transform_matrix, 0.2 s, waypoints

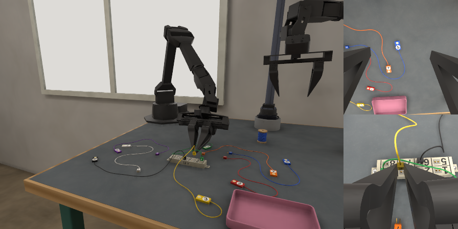R 445 -140 38, 70 7 -71, 10 -100 -1, 7. L 291 78 187, -4 4 -100, 0 100 4, 66. Camera 944 67 258, -85 -48 -22, -49 87 -1
right matrix: 0.703 0.100 0.704 0.445 0.066 -0.995 0.074 -0.140 0.708 -0.005 -0.706 0.038; gripper: 0.007
left matrix: -0.999 -0.003 -0.036 0.291 -0.005 0.999 0.045 0.078 0.036 0.045 -0.998 0.187; gripper: 0.066

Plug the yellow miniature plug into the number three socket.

right matrix: 0.703 0.100 0.704 0.444 0.067 -0.995 0.074 -0.141 0.708 -0.005 -0.706 0.033; gripper: 0.002
left matrix: -0.999 -0.003 -0.038 0.291 -0.005 0.999 0.046 0.078 0.037 0.046 -0.998 0.187
